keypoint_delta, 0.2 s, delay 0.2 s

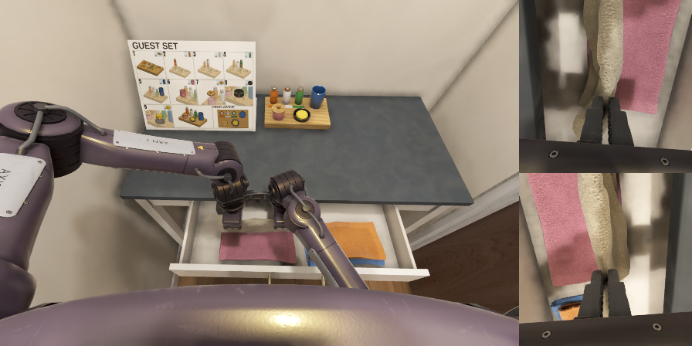R 63 693 269, 0 100 0, 2 0 100, 5. L -70 692 269, 0 100 0, -3 0 -100, 6. Base. Head 0 57. Camera 1487, 0 84 54, 100 0 0

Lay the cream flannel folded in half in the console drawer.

R500518478499500497499500506 L500518478499501496499501505 B500500500 E500500
